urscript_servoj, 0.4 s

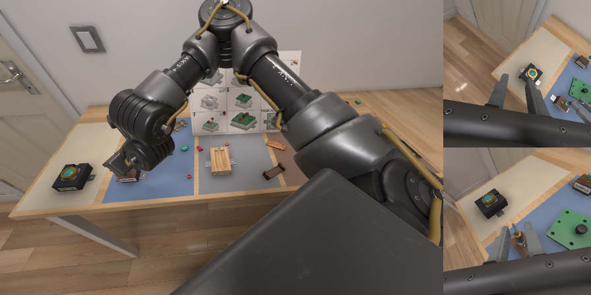R joints 108 8 -108 124 -62 -47 -8, 533 22 107, 70 40 -59, 49 -87 0, 25. L joints 143 39 -117 134 -69 -8 1, 522 260 257, 69 0 -73, 0 -100 1, 30. Torso joints 657. Base. Head -35 48. Camera 114 -45 490, 54 -39 -75, -58 -82 0
servoj([1.8825, 0.1429, -1.8779, 2.1629, -1.0754, -0.8211, -0.1377]) # right
rq_move(197) # right
servoj([2.5023, 0.6881, -2.0389, 2.3343, -1.2124, -0.1411, 0.0204]) # left
rq_move(186) # left
set_torso([0.657])
set_base([0.000, 0.000, 0.0000])
set_head([-0.6180, 0.8437])

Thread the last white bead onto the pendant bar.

servoj([1.9724, 0.0957, -1.9071, 2.2549, -1.2107, -0.7870, 0.1438]) # right
servoj([2.5043, 0.6895, -2.0385, 2.3363, -1.2129, -0.1402, 0.0213]) # left
set_base([0.000, 0.000, 0.0001])
